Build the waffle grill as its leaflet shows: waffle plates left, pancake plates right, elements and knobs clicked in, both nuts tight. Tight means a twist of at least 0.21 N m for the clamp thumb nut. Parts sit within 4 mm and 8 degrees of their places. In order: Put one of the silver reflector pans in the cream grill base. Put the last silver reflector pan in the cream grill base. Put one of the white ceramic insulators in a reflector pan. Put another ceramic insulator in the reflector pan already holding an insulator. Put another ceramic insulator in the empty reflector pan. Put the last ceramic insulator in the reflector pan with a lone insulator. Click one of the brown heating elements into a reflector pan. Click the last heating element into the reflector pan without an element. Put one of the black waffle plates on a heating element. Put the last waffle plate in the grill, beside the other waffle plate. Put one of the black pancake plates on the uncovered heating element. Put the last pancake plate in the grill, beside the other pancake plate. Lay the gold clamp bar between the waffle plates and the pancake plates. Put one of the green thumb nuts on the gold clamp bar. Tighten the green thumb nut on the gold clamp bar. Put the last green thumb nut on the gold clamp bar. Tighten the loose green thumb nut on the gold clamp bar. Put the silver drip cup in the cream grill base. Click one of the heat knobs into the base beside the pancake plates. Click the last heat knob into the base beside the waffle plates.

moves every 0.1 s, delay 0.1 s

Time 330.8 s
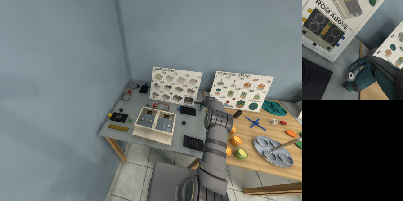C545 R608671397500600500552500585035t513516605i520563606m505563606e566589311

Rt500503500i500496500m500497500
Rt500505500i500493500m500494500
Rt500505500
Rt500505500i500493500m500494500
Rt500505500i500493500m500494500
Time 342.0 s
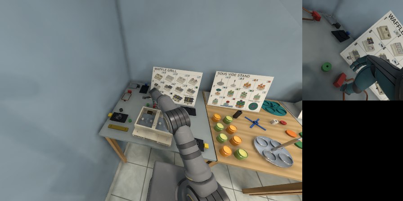C545 R506659406500600500520500598050t513508605i520570606m505570606e522584309

R501517500500501501500
R501513500
R501508500
hold
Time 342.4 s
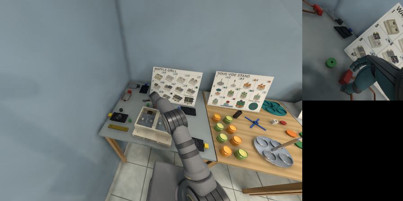C545 R506666406500600500521500598050t513508605i520570606m505570606e521587310

hold
hold
Rt500503500i500498500m500497500
Rt500505500i500496500m500495500
Rt500505500m500494500
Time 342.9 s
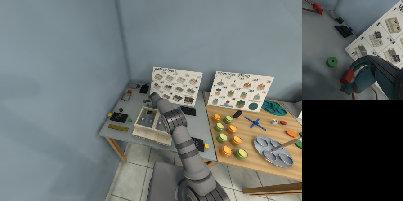C545 R506668406500600500521500598047t513509605i520569606m505569606e521588310

Rt500505500i500495500m500494500
Rt500504500i500495500m500494500
Rt500504500i500494500m500494500
Rt500504500i500494500m500494500
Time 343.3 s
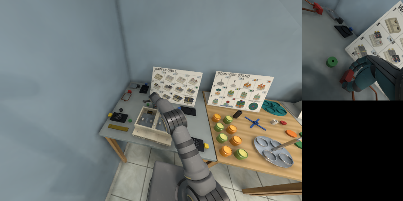C545 R506668406500600500521500598035t513514605i520563606m505562606e521588310

Rt500499500i500493500m500499500
Rt500502500i500498500m500498499
Rt500509499i500497499m500495498
Rt501516497i499495498m500493497
Rt502519496i499492498m500491497
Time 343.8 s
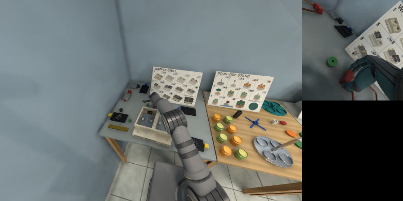C545 R506668406500600500521500598032t513514605i520559606m505559606e521588310

hold
Rt501518496i499491498m500490497
R501497500
R501489500500501500500
R501478500500504500500
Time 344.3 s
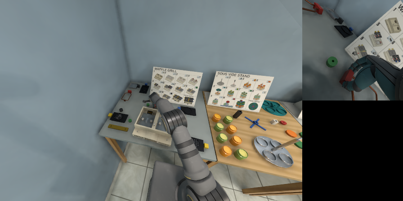C545 R506668406500600500521500598031t513516605i520559606m505559605e521588310

R501463500500510500500
R501452499500517499500
R502444498500524499500
R503442495499529498500
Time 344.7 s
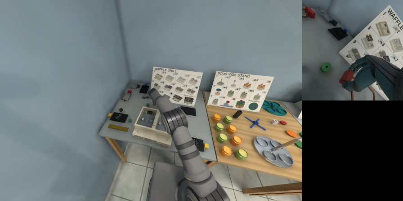C545 R506657406500600500531500595031t513516605i520559606m505559606e520585308

R505444492499531499500
R508447488499531499500
R512453482499531499500
R515459476499532498500
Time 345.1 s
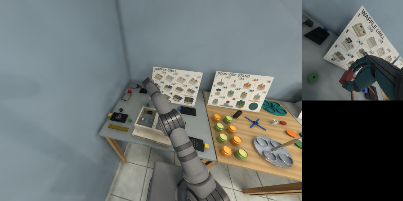C545 R507638404501600499562500578031t513516605i520559605m505559606e518585307

R519468470498532499500
R522476465498532499500
R526486462498532499500
R527494459498532499500
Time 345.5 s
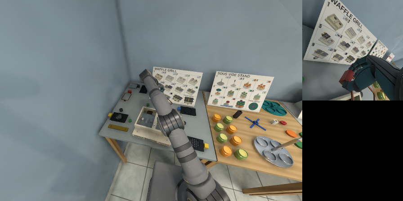C545 R513625394501600498587501549031t513516605i520559605m505559606e517583306

R528504458498532499500
R528513458498532499500
R526526461498531499500
R522537466498530500500
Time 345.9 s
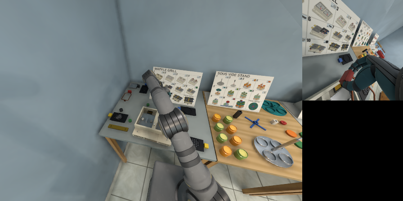C545 R522625380500600496599500513031t513516605i520559605m505559606e517575300

R516544476498527500500
R511544485498523500500
R506538493498516500500
R503529496499509500500
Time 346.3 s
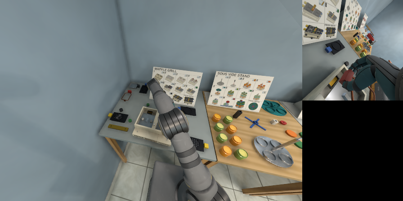C545 R528639371499600494598500479031t513516605i520559605m505559606e517576301

R502517498
hold
hold
hold
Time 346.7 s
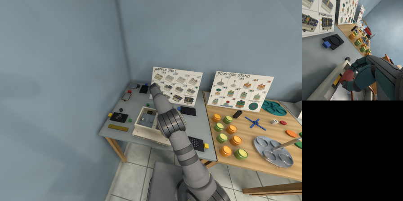C545 R528647370498600494596500471031t513516605i520559605m505559606e516579303

R502508501500501500500
R503517502
R503521502
R502516501
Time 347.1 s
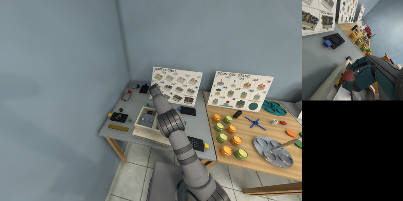C545 R529651370498600494596500471031t513516605i520559605m505559606e516580304

R501509500
hold
hold
hold
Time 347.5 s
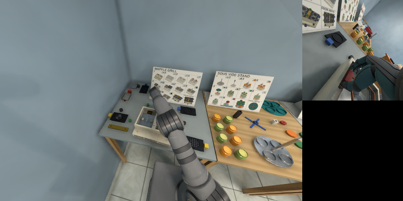C545 R529654370498600494596500471031t513516605i520559606m505559606e516582305

R501500499
R502500499501500501500
R502501499
R502502500
R501505500
R501508500
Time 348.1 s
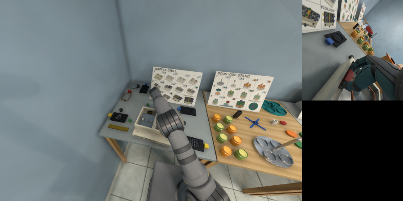C545 R529655370498600495596501471031t513516605i520559605m505559606e516582305

hold
R501505500
hold
Rt503518496i500492498m499491497
hold
R501503501
R501498501
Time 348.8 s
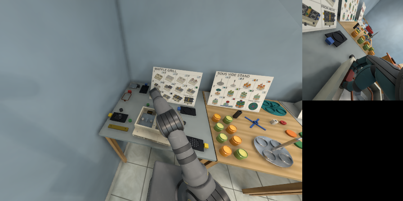C544 R529656370498600495596501471031t513515604i520558605m505559605e516582305

R501492501
R501491501
R501493500
hold
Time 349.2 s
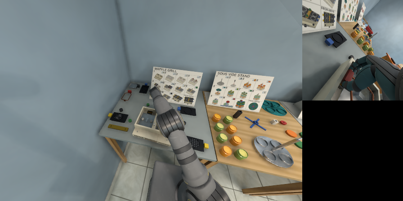C545 R529654370498600495596501471031t514515605i520559605m505559605e516582304

hold
hold
R501500500496498500500
R501501500493498501500
R501502500493498501500
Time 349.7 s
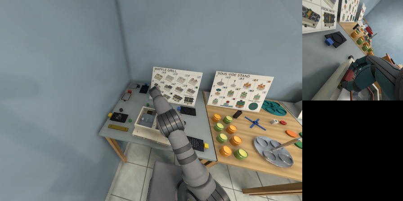C545 R529654370498600494596500471031t514515605i520559605m505559605e516582305

hold
R501501500
R501503500t500518496m500492498
R501506500
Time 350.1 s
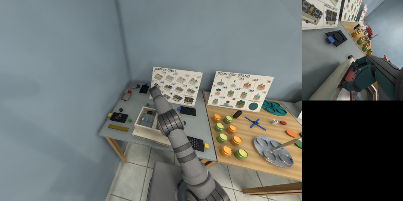C545 R529655370497599488596499473031t514515605i520559605m505559605e517584306

R501509500
hold
R501504500
hold
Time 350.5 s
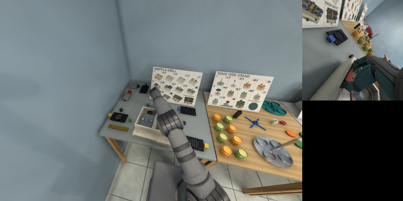C545 R529657370497599488596499473031t513515605i520559605m505559606e516585307

hold
hold
Rt501523494i499490498m500489496
Rt503534487i498484495m500484493
R502503500t504540483i498480493m499480491
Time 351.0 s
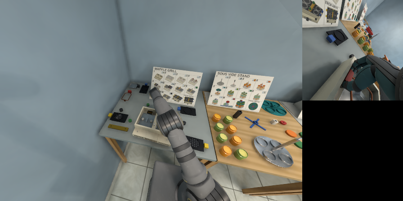C545 R529657370497599488596499473031t513515604i520559605m505559606e516585307

R502505500i498479493
R502508500m499479491
R502509501
R502511501t503539483m501486494
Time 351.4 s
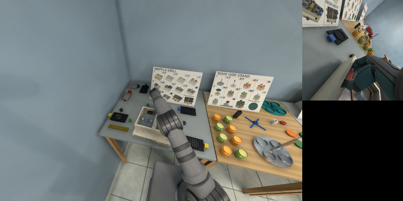C544 R529658370497599488596499472027t514517604i521559605m503554605e516585307

R502514501m501484492
R502515501
R502516501
hold
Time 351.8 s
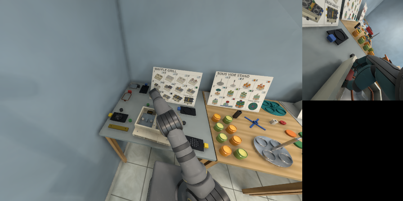C544 R529659371498599489596499472027t514517604i521558605m503554604e516586308

hold
R502509501
R502504501
R502500501
R502497501
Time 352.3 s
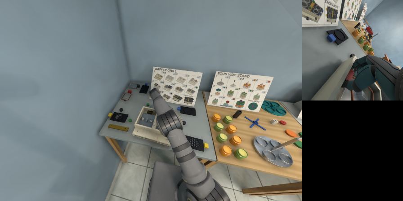C544 R529658371497599489596499472027t514517604i521559605m503554604e516586308

R502496501
R503495501
R503495501
hold
hold
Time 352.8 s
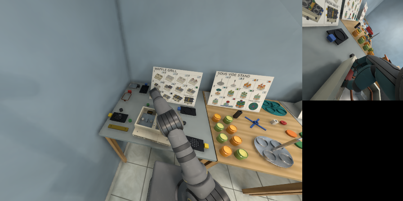C545 R529658370497599488596500472027t514517604i521559605m503555605e516585307

Rt501521494i498489497m501491496
Rt499500500i500499500m500499500
Rt500499500i500501500m500501500
Rt500499500i500502500m500502500
Rt500499500i500502500m500503500
Rt500499500i501503500m500504500
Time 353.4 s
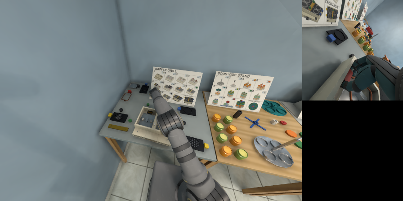C545 R529657370497599488596500472032t514514605i520561606m503556605e516585307

Rt499494500i500509500m501511500
Rt499492499i500515499m501516499
Rt499495500i500515499m502512500
Ri500512499m502505500
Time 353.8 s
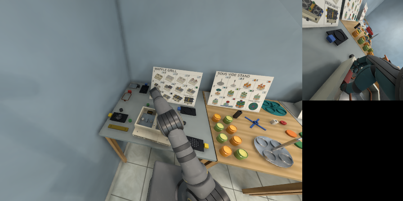C545 R529657370497599488596500473050t513508604i520571605m503569605e516585307

Rt499501500i500507499m501500500
Rt500501500i500503499m501499500
R501495500t500501500i501500500
R501486500i501499500
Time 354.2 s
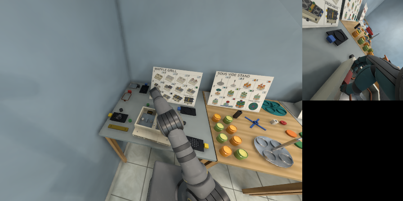C545 R529657370497599488596499473055t513508604i519578604m505571605e516585307

R501474500500495500500i501497500
R501464500499487500500i500496501
R500458500498478500500i500495501
R500457500498472500500i500495501
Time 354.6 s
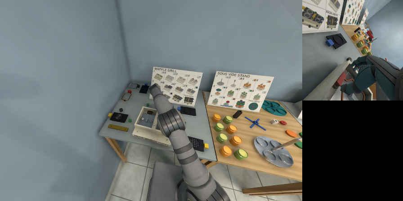C545 R529648370498599487598499482053t513508604i520575605m506571605e517581305

R500459500497468500500
R501461500497467500500
R501464500497466500500
R500466500497467500500
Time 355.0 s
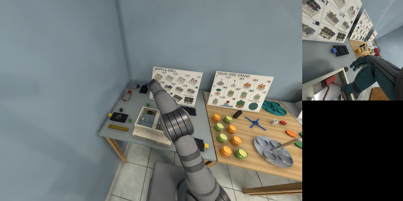C545 R529633370504599484598500520051t513508604i520571606m506571605e518570296

R500467500498467499500
R500468501498467499500
R500469502498467498500
R499470502498467498500
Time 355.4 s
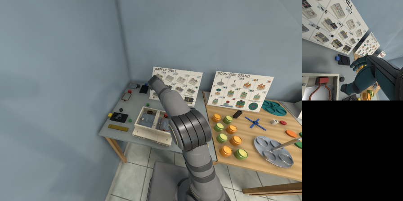C545 R529622370511598484582500557051t513508604i520571606m506571605e523561287

R499471504498467498500
R498471505498467498500
R498473507498467498500
R497474509499467498500
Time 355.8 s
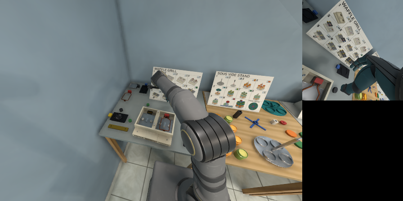C545 R529612372520597488553500585051t513508604i520571606m506571605e528555280

R496477513499467498500
R495479517500467498500
R494485521500467497500
R493490523500466498500
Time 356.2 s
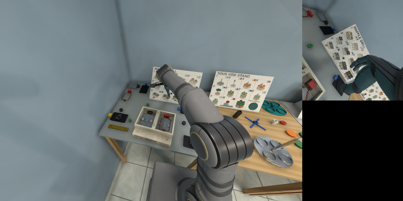C545 R527604377526597496515500599051t513508604i520571606m506571605e533553276

R492496525500467497500
R492502525500467498500
R492507526501467498500
R493510525501466498500
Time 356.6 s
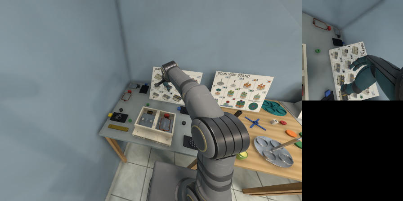C545 R524603386528596507475500597050t513508604i520571606m506571605e535554280

R493512525502466498500
R492514525502466498500
R490517524502466499500
R490519524502466499500
